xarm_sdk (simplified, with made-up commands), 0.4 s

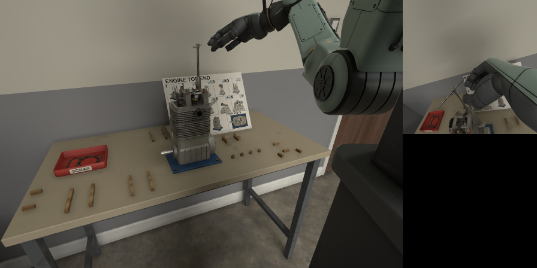R 537 232 1177, -12 83 -55, 98 17 4, 20, tips 19 37 148, 31 75 150, 8 76 150, -13 48 79. Base. Camera -214 221 1218, 89 7 -45, 8 -100 -1
arm.set_servo_cartesian([536.6, 232.4, 1177.1, 175.3, -56.7, 103.9])
arm.set_gripper_position(149)
arm.move_thumb(19.5, 36.5, 148.3)
arm.move_index(30.7, 75.4, 149.7)
arm.move_middle(8.3, 76.3, 150.0)
arm.move_ring(-13.2, 48.4, 79.4)
base.move(0.0, 0.0, 0.0)

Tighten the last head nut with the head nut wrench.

arm.set_servo_cartesian([537.1, 233.0, 1138.8, 175.3, -83.2, 104.4])
arm.set_gripper_position(148)
arm.move_thumb(19.3, 35.9, 148.5)
arm.move_middle(8.4, 75.4, 149.1)
arm.move_ring(-13.2, 48.4, 79.5)
base.move(0.0, -0.1, 0.0)
